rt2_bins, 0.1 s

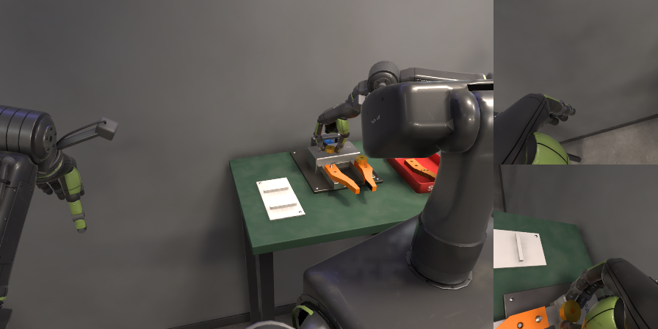R 486 -234 105, 0 1 -100, 87 50 0, 20, tips 15 29 124, 24 65 125, 6 63 125, -10 40 59, -21 40 53. L 450 382 183, 0 0 -100, -100 0 0, 96, tips 15 12 123, 21 -106 124, 4 -106 125, -13 -107 122, -28 -104 102. Base. Camera -126 307 545, 77 -36 -52, -46 -89 -6

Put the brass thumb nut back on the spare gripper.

0 122 131 129 128 128 130 241 128 129 128 128 128 128 128 127 128 128 128 127 128 128 128 128 128 128 128 128 128 0 128 128 128 128 128 128 128 128 128 128 128 128 128 128 128 128 128 128
